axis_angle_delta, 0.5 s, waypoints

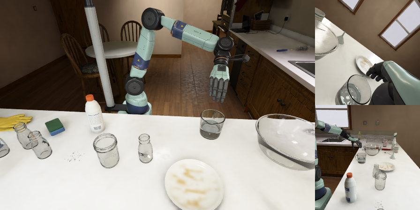R 475 -264 172, -7 -28 -96, -15 -95 29, 78, tips 15 1 124, 21 94 126, 4 94 125, -12 94 122, -28 95 107. Camera 291 -930 554, -12 83 -55, 99 12 -3

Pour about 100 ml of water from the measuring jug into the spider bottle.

position: 1.1 -0.5 -2.0; rotation: -0.13 -0.14 -0.98 7.6; gripper: 7.8; thumb: 0.0 0.0 0.0; index: 0.0 0.0 -0.1; ring: 0.0 0.0 0.0; little: -0.1 0.0 0.0
